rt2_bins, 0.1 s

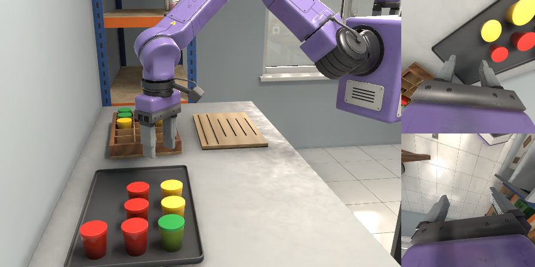R 383 -398 301, 0 0 -100, 0 100 0, 94. L 175 682 111, 3 1 -100, -39 92 0, 56. Base. Camera -525 1014 425, 79 -50 -35, -53 -85 -1

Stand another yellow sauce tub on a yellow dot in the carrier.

0 128 128 128 128 128 128 0 116 129 125 127 129 128 104 128 128 128
